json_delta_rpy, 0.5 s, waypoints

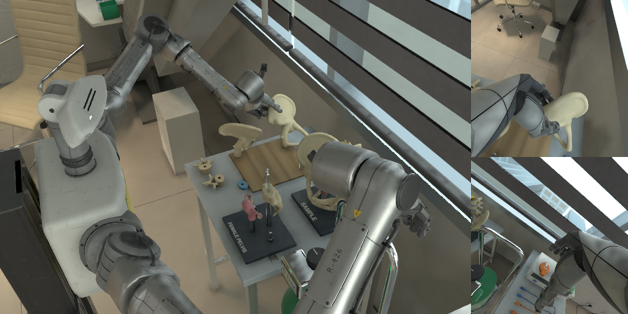R 530 -417 464, 0 0 -100, 100 0 0, 104, tips 9 -10 133, 25 112 135, 7 113 135, -11 113 131. L 711 424 164, 74 -6 -67, 40 -76 51, 40, tips 14 -23 134, 26 -79 136, 7 -79 136, -11 -43 71. Base. Camera 120 -849 1117, 25 73 -64, 93 -37 -7

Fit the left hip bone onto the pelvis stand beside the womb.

{"right": {"position": {"x": 0.2, "y": 0.0, "z": -0.1}}, "left": {"position": {"x": 0.2, "y": 0.0, "z": 0.0}, "rotation": {"roll": 0.0, "pitch": -0.1, "yaw": 0.0}, "grip": 0.25, "thumb": {"thumb_x": 1.3, "thumb_y": -6.5, "thumb_z": 0.0}, "index": {"index_x": 0.0, "index_y": 8.3, "index_z": 0.0}, "middle": {"middle_x": 0.0, "middle_y": 8.2, "middle_z": 0.0}, "ring": {"ring_x": 0.0, "ring_y": 0.0, "ring_z": 0.1}}, "base": {"forward": 0.0, "left": 0.2, "turn_left": 0.0}}
